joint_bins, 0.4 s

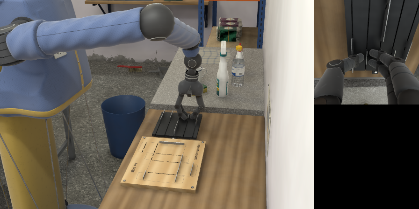R joints 102 -4 -114 98 -64 13 2, 608 226 35, -8 0 -100, -98 -16 8, 13, tips 0 -18 177, 15 17 178, -15 17 178. Torso joints 711. Base. Camera 1135 -1424 936, -34 83 -44, 93 36 -4

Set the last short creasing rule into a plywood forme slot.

128 128 128 128 128 128 128 0 128 134 128 128 121 128 128 123 128 128 128 128 128
